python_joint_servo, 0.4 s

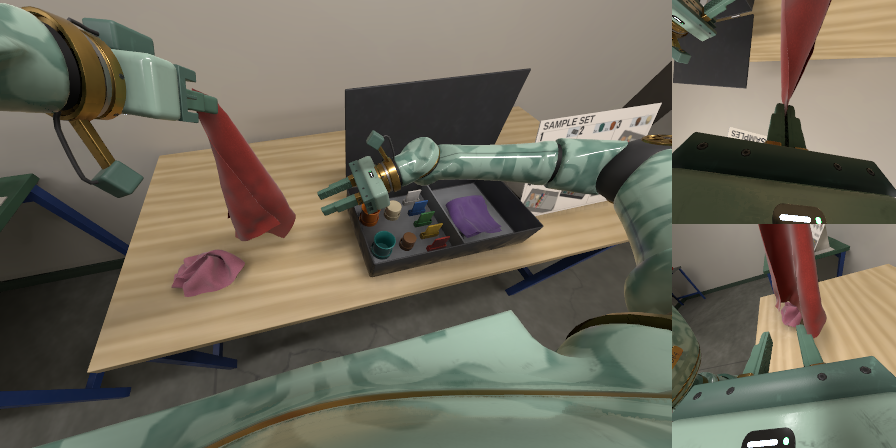R joints 78 55 -95 108 -38 37 -97, 428 -71 243, 2 94 -33, 100 -2 -1, 35. L joints 138 44 -111 133 -132 61 -120, 459 81 451, 72 -40 -57, 49 87 0, 2. Torso joints 379. Base. Head -14 55. Camera 122 -18 605, 56 -14 -82, -24 -97 0
right.servo_j([1.357, 0.954, -1.663, 1.883, -0.661, 0.646, -1.687])
right.gripper.move(0.035)
left.servo_j([2.403, 0.775, -1.936, 2.330, -2.302, 1.059, -2.090])
left.gripper.move(0.002)
torso.move(0.379)
base.move(0.000, 0.000, 0.000)
head.move(-0.242, 0.961)

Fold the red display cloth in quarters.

right.servo_j([1.443, 0.821, -1.773, 1.904, -0.665, 0.458, -1.538])
left.servo_j([2.400, 0.775, -1.937, 2.330, -2.305, 1.057, -2.089])
left.gripper.move(0.000)
